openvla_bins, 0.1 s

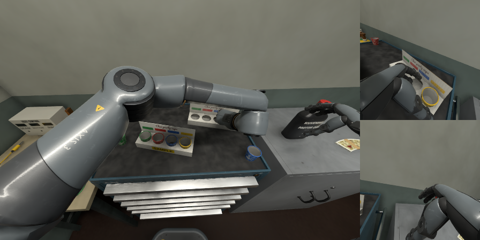R 481 4 443, -18 26 95, 45 -84 31, 88, tips 16 -6 123, 28 99 124, 6 99 125, -17 98 121. L 236 -5 579, 48 18 86, 79 34 -52, 60, tips 17 6 124, 28 -97 125, 6 -44 74, -13 -41 66. Camera 464, 0 -73 -69

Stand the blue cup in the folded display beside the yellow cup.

128 128 128 128 128 128 233 128 128 128 128 128 128 128 128 128 128 128 128 127 131 115 128 132 133 160 128 128 128 128 128 128 128 128 128 128 128 129
